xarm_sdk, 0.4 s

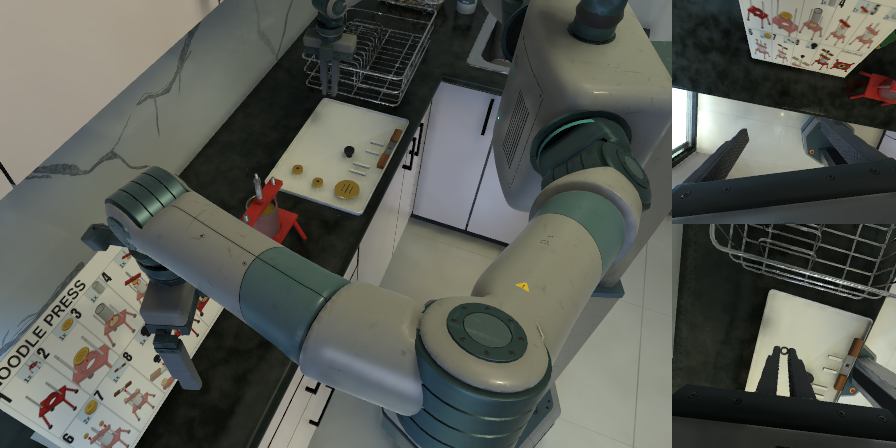R 481 -468 995, 1 -1 -100, -98 21 -1, 14. L 600 411 1230, 0 0 -100, 0 -100 0, 128. Camera 397 749 1891, 3 -64 -77, -100 -6 0
right.set_servo_cartesian([481.3, -468.3, 995.2, -179.4, -0.2, -102.1])
right.set_gripper_position(96)
left.set_servo_cartesian([599.8, 410.9, 1230.5, -179.9, 0.1, 0.0])
left.set_gripper_position(850)

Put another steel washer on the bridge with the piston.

right.set_servo_cartesian([504.5, -365.2, 1054.4, -179.9, -0.2, -95.0])
right.set_gripper_position(77)
left.set_servo_cartesian([599.7, 410.9, 1230.6, -180.0, 0.1, 0.0])
